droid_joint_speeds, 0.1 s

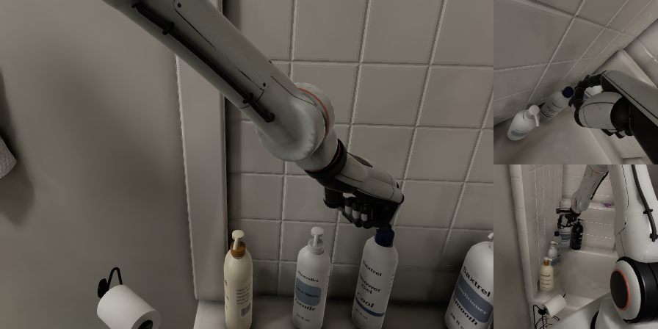R joints 25 43 92 39 11 -52, 732 -257 332, 1 0 -100, 97 -25 1, 0, tips 46 111 134, 40 155 173, 8 57 91, -14 54 83, -31 53 77. Torso joints 474. Camera 200 -602 857, 56 64 -53, 75 -66 0

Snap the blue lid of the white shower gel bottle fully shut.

[0.12, -0.54, 0.65, 0.66, -0.02, -0.75, 1.00, 0.000, 0.000, 0.000, 0.000, 0.000, 0.000, 0.000, 0.000, 0.000, 0.000, 0.000, 0.000, 0.000, 0.000, 0.000, 0.000]
